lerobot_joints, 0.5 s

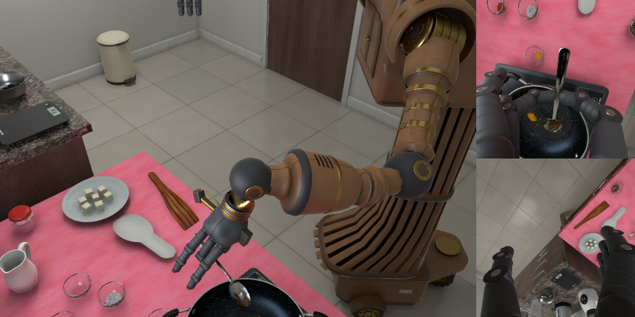R joints 110 -22 6 8 -115 -65, 666 32 528, 0 0 -100, 0 100 0, 126, tips 0 -75 145, 23 74 147, 0 74 147, -23 74 147. L joints 24 58 75 56 -85 36, 575 651 197, 34 4 -94, -61 -75 -25, 2, tips 0 13 130, 23 -77 145, 0 -7 131, -23 -78 145. Torso joints 771. Camera 485 1210 921, 4 -78 -63, -100 -4 -1
{"right_j1.pos": 110.2, "right_j2.pos": -22.5, "right_j3.pos": 6.2, "right_j4.pos": 8.4, "right_j5.pos": -114.7, "right_j6.pos": -65.3, "right_grip.pos": 100, "right_thumb_x.pos": 0.0, "right_thumb_y.pos": -75.3, "right_thumb_z.pos": 145.1, "right_index_x.pos": 23.0, "right_index_y.pos": 73.6, "right_index_z.pos": 146.7, "right_middle_x.pos": 0.0, "right_middle_y.pos": 73.6, "right_middle_z.pos": 146.7, "right_ring_x.pos": -23.0, "right_ring_y.pos": 73.6, "right_ring_z.pos": 146.7, "left_j1.pos": 23.6, "left_j2.pos": 58.4, "left_j3.pos": 75.1, "left_j4.pos": 56.5, "left_j5.pos": -85.1, "left_j6.pos": 36.4, "left_grip.pos": 2, "left_thumb_x.pos": 0.0, "left_thumb_y.pos": 13.4, "left_thumb_z.pos": 129.6, "left_index_x.pos": 23.0, "left_index_y.pos": -77.4, "left_index_z.pos": 145.1, "left_middle_x.pos": 0.0, "left_middle_y.pos": -6.7, "left_middle_z.pos": 131.2, "left_ring_x.pos": -23.0, "left_ring_y.pos": -77.9, "left_ring_z.pos": 145.0, "t1.pos": 770.9}

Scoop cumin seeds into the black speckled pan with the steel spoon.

{"right_j1.pos": 109.5, "right_j2.pos": -22.5, "right_j3.pos": 7.5, "right_j4.pos": 8.1, "right_j5.pos": -115.4, "right_j6.pos": -65.2, "right_grip.pos": 100, "right_thumb_x.pos": 0.0, "right_thumb_y.pos": -75.3, "right_thumb_z.pos": 145.1, "right_index_x.pos": 23.0, "right_index_y.pos": 73.6, "right_index_z.pos": 146.8, "right_middle_x.pos": 0.0, "right_middle_y.pos": 73.6, "right_middle_z.pos": 146.8, "right_ring_x.pos": -23.0, "right_ring_y.pos": 73.6, "right_ring_z.pos": 146.8, "left_j1.pos": 6.1, "left_j2.pos": 73.6, "left_j3.pos": 64.5, "left_j4.pos": 105.7, "left_j5.pos": -62.7, "left_j6.pos": 20.1, "left_grip.pos": 0, "left_thumb_x.pos": 0.0, "left_thumb_y.pos": 6.1, "left_thumb_z.pos": 125.4, "left_index_x.pos": 23.0, "left_index_y.pos": -81.4, "left_index_z.pos": 143.1, "left_middle_x.pos": 0.0, "left_middle_y.pos": 3.7, "left_middle_z.pos": 125.7, "left_ring_x.pos": -23.0, "left_ring_y.pos": -82.2, "left_ring_z.pos": 142.9, "t1.pos": 770.9}
